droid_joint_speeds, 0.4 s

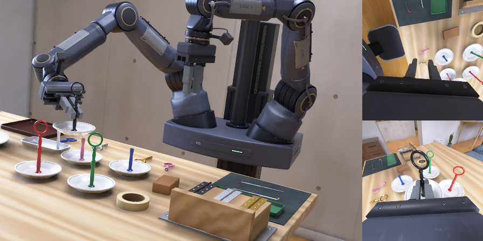R joints 18 49 -12 65 65 69 62, 660 -267 937, 48 79 -38, 86 -51 1, 9. L joints -26 44 11 62 -24 87 -71, 517 -9 1031, 0 0 -100, 94 -34 0, 28. Torso joints 455. Camera 1754 424 1223, -92 -34 -21, -36 92 12

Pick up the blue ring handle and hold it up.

[0.18, 0.27, -0.11, -0.54, 0.26, -0.22, 0.28, 1.00, -0.19, -0.02, -0.37, 0.00, 0.25, -0.04, 1.77, 0.75, 0.000]
